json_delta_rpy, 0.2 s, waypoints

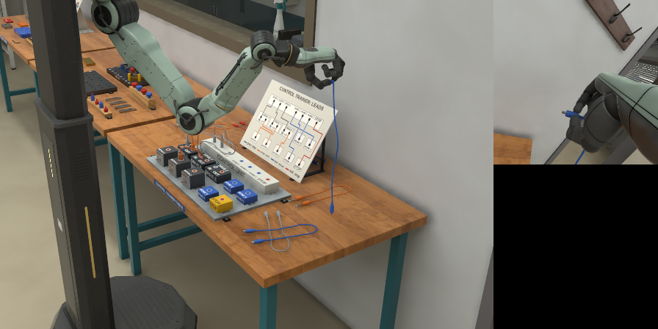R 564 -498 496, 51 -16 -85, 80 -28 53, 0, tips 23 41 129, 25 66 131, 8 54 76, -13 52 68. Base. Camera -572 -1848 1078, 47 76 -44, 85 -52 1

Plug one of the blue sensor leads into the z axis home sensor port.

{"arm": {"position": {"x": 0.5, "y": 0.4, "z": 0.2}, "rotation": {"roll": 0.1, "pitch": 0.1, "yaw": -0.1}, "thumb": {"thumb_x": 0.2, "thumb_y": 6.0, "thumb_z": -2.8}, "index": {"index_x": 1.1, "index_y": -5.2, "index_z": -3.0}, "middle": {"middle_x": 0.0, "middle_y": 0.0, "middle_z": -0.1}, "ring": {"ring_x": 0.0, "ring_y": 0.0, "ring_z": -0.1}}, "base": {"forward": -0.3, "left": 0.0, "turn_left": 0.0}}
